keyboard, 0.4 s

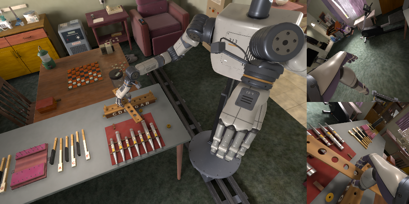R -272 882 804, 1 100 0, -84 1 -54, 38, tips 15 19 124, 24 72 125, 6 72 125, -10 43 56, -22 42 51. L 142 400 242, 0 100 0, 58 0 81, 96, tips 15 12 123, 21 -106 124, 4 -106 125, -13 -107 122, -28 -104 102. Base. Camera 1816, -7 74 67, 100 10 0

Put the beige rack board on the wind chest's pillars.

R> w13 e17 x15
